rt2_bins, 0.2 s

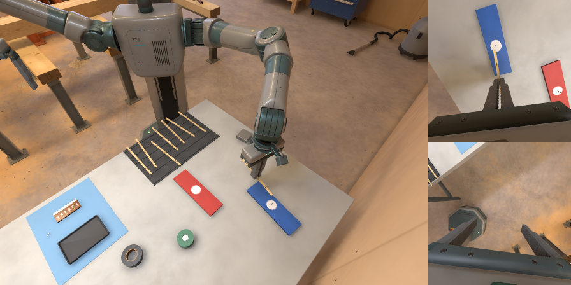R 420 -458 1088, 0 0 -100, 0 -100 0, 128. L 747 388 909, -1 -1 -100, 44 -90 0, 6. Base. Camera 1165 210 1608, -63 5 -77, 8 100 0

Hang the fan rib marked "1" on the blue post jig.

0 128 128 128 128 128 128 0 135 131 123 129 128 137 244 128 128 128
